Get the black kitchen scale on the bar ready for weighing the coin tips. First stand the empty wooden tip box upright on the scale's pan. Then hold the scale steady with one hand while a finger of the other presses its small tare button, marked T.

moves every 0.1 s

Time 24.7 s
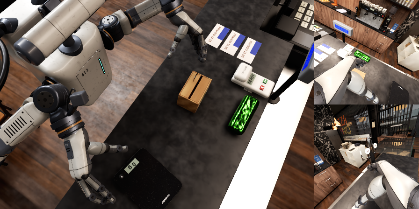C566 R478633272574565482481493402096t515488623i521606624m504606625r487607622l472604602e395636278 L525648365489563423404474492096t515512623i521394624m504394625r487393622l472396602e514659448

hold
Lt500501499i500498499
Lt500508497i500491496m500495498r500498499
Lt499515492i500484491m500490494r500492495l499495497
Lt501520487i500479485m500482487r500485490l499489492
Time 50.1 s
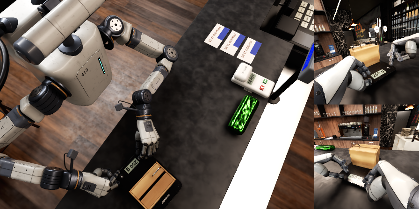C566 R465713282549575544577486438000t521544580i518547624m506544575r490540566l478538559e358683292 L484716302473575440449541575010t515465624i521441625m504440626r487440622l472438609e513706409

R501504499500501500500 Lt499505501
R501505499 Lr500501500
R500505500
R500505500
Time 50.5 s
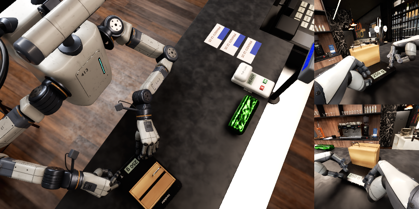C566 R466715282549575544577486438000t521544580i518547624m506544575r490540566l478538559e358683293 L484716302473575440449541575010t515466624i521441625m504440626r487440622l472438609e513706409

R500505499
R501506499
R501506500 Lt498506501
R500505500
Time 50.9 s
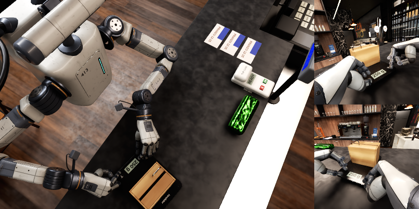C566 R466717282549575544577486438000t521544580i518547624m506544575r490540566l478538559e358683292 L484716302473575440449541575010t515466624i521441625m504440626r487440622l472438609e513706409

R500505499
R501505499 Lt498506502
R501505500
R500507501i499502500e501495498 L501508500
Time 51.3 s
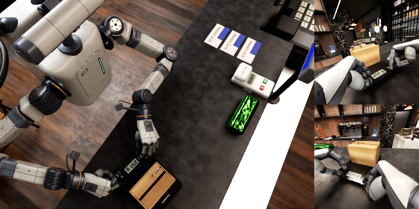C566 R466718281550575543577485437000t521544580i518546624m506544575r490540566l478538559e358683292 L484716302473575440449541575010t515465625i521441625m504440626r487440622l472438609e513706409

R500500500e500500500 Lr500500499
hold
Ri499503501 L501507499
Ri500502501 Lt496508501r500501500
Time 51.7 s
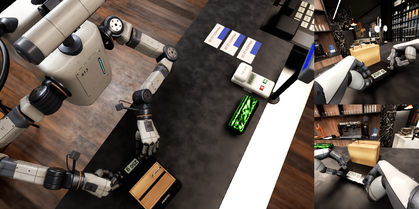C566 R466718281549575544577486437000t521544580i517546624m506544575r490540566l478538559e358683292 L484716302473575440449541575009t516465625i521441625m504440626r487439621l472438609e513706409

hold
Ri500502501
R501499500i499502501
R500495500 Lt495508501
R500491499i500501500 Lr500500501
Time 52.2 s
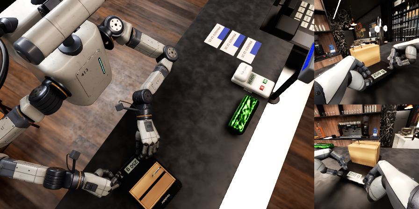C566 R466718282549575544577486438000t521544580i517548625m506544575r490540566l478538559e358683292 L484716302473575440448541575010t516466624i521441625m504440626r488440621l472438609e513706409

R500489499i500499500
R501490500 Lr500500501
Lt494507501
hold
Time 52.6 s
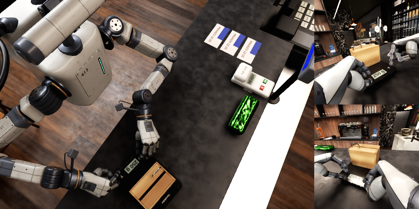C566 R466713282549575544577486437000t521544580i517548625m506544575r490540566l478538559e358682292 L484716302473575440448541575011t516466624i521441625m504440626r488441622l472438609e513706409

hold
R501501499 Lt494507501
R502502497
R503503496500499501500
R503503495 Lt493507501r500499500
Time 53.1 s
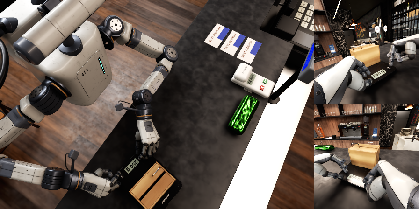C566 R466714281549575544577486438000t521544580i517548624m506544575r490540566l478538559e359682291 L484716302473575440448541575011t516466624i521441625m504440626r488440622l472438609e513706409

R503504495
R502505497
R502505497501499500500
R502505497 Lr499500500
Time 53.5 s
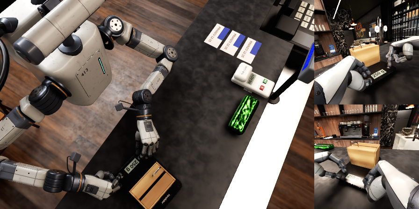C566 R467716280548576545578487439000t521544580i517548624m506544575r490540566l478538559e360681290 L484716302472575440448541575010t515465624i521441625m504440626r488439622l472438609e513706409

R502505497500500500500 L501507500501500500500t493508501
R501506498
R501506499
R501506499 Lt494509501
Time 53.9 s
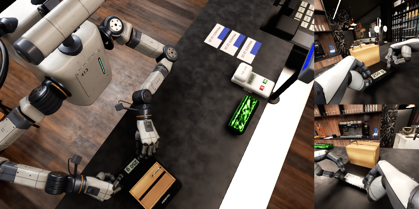C566 R468718279548575545578487439000t521544580i517547624m506544575r490540566l478538559e361681289 L484716302472575440449541575010t515465624i521441625m504440626r487439622l472438609e513706409

R501506500 Lr500501500
R501500500
R500500500 Lr501501500
Ri500502501
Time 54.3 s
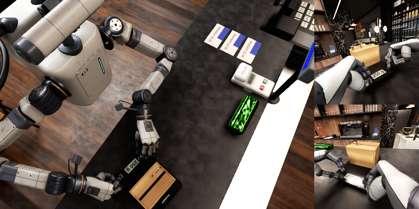C566 R468718279548576545578487439000t521544580i517547624m506544575r490540566l478538559e361680289 L484716302472575440449541575010t515466624i521441625m504440626r487439622l472438609e513706409

hold
Lt494509502
Ri499502501
Lt494510502
R501498500i499503501
R501493499i500502501
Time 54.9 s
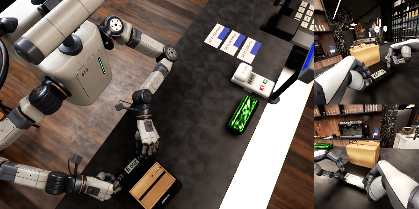C566 R468718279548576545578487439000t521544580i517548624m506544575r490540566l478538559e361680289 L484716302472575440449541575010t515465624i521441625m504440626r488440622l472438609e513706409

R500490499
R500488499i500499500
R501492500 Lt494511501
R501497500
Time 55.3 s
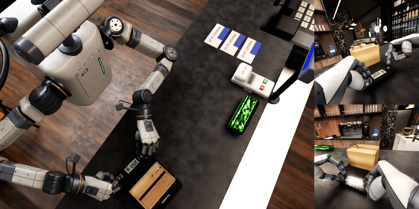C566 R468713279548576545578487439000t521544580i517548625m506544575r490540566l478538559e361680289 L484716302472575440449541575010t515465624i521441625m504440626r488440622l472438609e513706409

hold
hold
R493491491i500501500 L506497510t494515501i500496500m500496500r499495500l500496500
R484481483 L511487521t494529499i500484500m500488499r499484500l499485500
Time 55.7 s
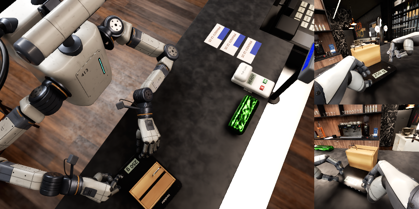C566 R466712277548576545578487439000t521544580i517547624m506544575r490540566l478538559e360681290 L485716303472576441448540576014t514469625i521440625m504440626r488439622l472437609e513705411

R476474477 L515477531t496537497i500478500m500483499r500479500l500480500
R471473474i500502501e495510509 L517472536t502519498m500486500r501485500
R469473471i500502501e498509506 L519472539t504499500m500488500r500492500l501492500
R469475471e500504502 L518474538t504490501
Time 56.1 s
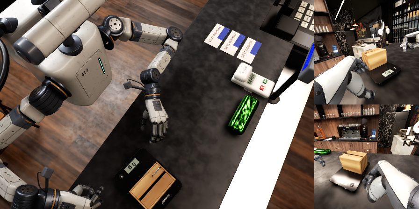C566 R453699265548575545578487439000t521544580i518547624m506544575r490540566l478538559e358685294 L493704320473576441448540575061t513495624i521418625m504420625r487418622l472416609e518695426

R476481477500500501500e501501499 L514481530500501500500t503491501r500498500
R483488484 L510487522
R492494491 L505493511
hold
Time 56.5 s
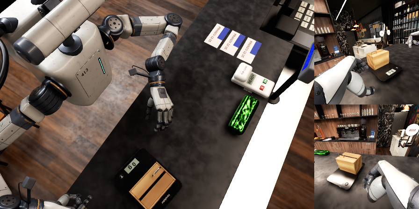C566 R447694259548575545578487439000t521544580i518548624m506544575r490540566l478538559e358685293 L496699328472576441448540576056t515489624i521418625m504417625r488417622l472415610e517688438

L500500500
hold
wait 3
R499501500
hold
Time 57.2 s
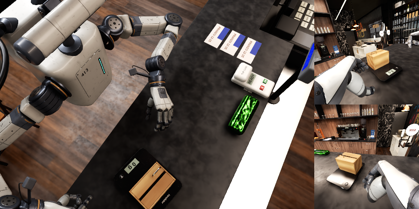C566 R447694259548575545578487439000t521544580i518548624m506544575r490540566l478538559e358685293 L496699328472576441449540576056t515489624i521418625m504417625r488417622l472415610e517687438

hold
hold
hold
hold
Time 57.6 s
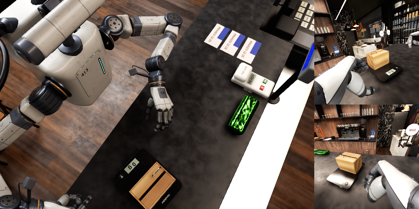C566 R447694259548576545578487439000t521544580i518548624m506544575r490540566l478538559e358685293 L496699328472576441449540576056t515489624i521418625m504417625r488417622l472415610e517687438

hold
hold
hold
hold
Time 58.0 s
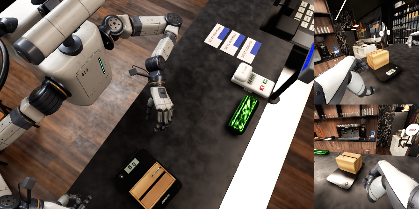C566 R447694259548576545578487439000t521544580i518548624m506544575r490540566l478538559e358685293 L496699328472576441449540576056t515489624i521418625m504417625r488417622l472415610e517687438

done
